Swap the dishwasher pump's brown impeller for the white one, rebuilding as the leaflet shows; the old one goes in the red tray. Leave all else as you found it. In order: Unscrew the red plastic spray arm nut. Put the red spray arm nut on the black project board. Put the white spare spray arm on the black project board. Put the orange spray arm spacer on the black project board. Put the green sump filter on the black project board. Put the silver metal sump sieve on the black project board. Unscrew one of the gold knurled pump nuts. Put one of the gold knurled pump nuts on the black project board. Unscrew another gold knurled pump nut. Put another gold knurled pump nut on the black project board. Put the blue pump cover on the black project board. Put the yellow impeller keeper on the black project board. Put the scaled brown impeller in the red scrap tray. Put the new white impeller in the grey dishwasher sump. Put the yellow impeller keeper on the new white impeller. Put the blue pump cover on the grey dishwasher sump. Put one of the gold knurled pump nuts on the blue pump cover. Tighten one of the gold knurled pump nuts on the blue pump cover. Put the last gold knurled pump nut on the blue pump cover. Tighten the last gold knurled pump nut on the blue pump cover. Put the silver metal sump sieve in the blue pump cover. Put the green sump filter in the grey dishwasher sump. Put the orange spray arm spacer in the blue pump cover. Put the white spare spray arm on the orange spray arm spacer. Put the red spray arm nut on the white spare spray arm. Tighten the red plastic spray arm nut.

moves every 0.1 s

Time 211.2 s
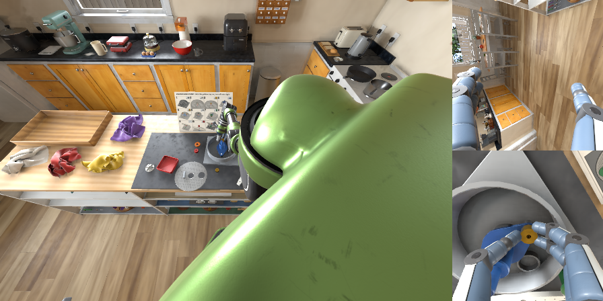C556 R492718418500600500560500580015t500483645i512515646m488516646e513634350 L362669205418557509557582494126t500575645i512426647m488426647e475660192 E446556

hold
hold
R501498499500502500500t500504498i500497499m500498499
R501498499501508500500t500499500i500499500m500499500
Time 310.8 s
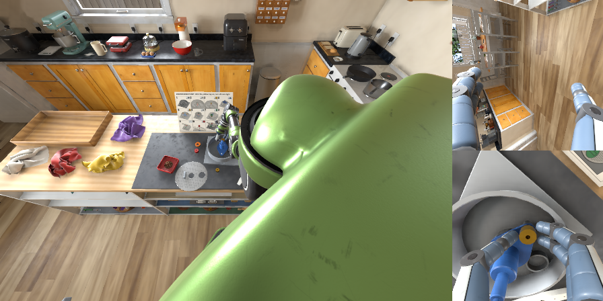C556 R492718418500600501571499570027t500477645i512521647m488522647e514639346 L362669206418557509557582494126t500575645i512426647m488426647e474660192 E446556

R500497497498471500500i500501500
hold
hold
hold
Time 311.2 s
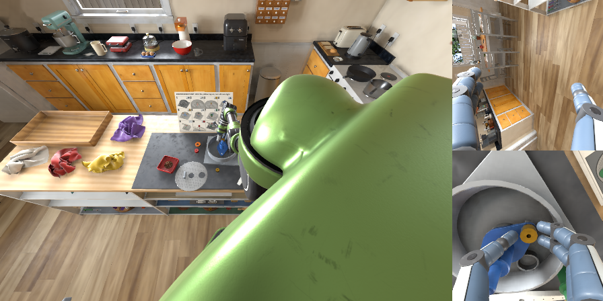C556 R492718418500600500559500581027t500477645i512522647m488522647e513634351 L362669206418557509557582494126t500575645i512426647m488426647e475660192 E446556

hold
R500499499500501500500t500505500i500495500m500494500
R500499499501502500500
R500499499501504500500t500505500i500495500m500494500
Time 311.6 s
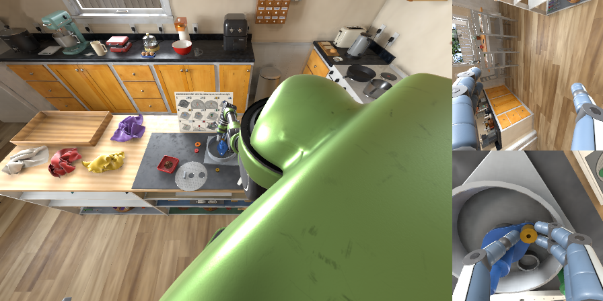C556 R492718418500600500560500580019t500481645i512518647m488518647e513633351 L362669206418557509557582494126t500575645i512426647m488426647e475660192 E446556

R501499498500505500500t500505500i500495500m500499499
R500499498500505500500t500502499i500499499m500497498
R500499498500508500500t500505498i500497499m500494498
R500499499501526500500t500506497i500496498
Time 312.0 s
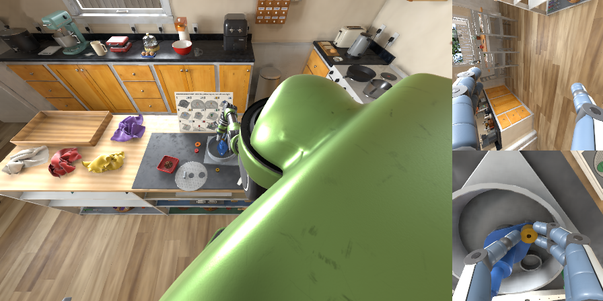C556 R492718418500600500565500576017t500482645i512516646m488517646e513635350 L362669206418557509557582494126t500575645i512426647m488426647e475660193 E446556

R500499499501547500500m500494499
R500498499500563500500
R500498499500571501500t500507498i500496499m500494498
R500498500500573501500t500508498i500495499m500493498
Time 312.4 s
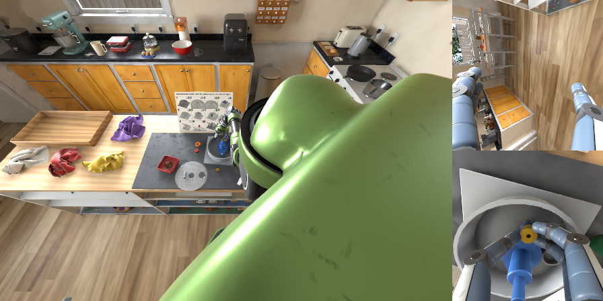C556 R492718418501600500596499527015t500483645i512515646m488516647e516645339 L362669206418557509557582494126t500575645i512426647m488426647e475660193 E446556

R500498500501574501500t500509497i500495498
R500498499501574500500i500495498
R499498499502570500500
R499498500502550501500
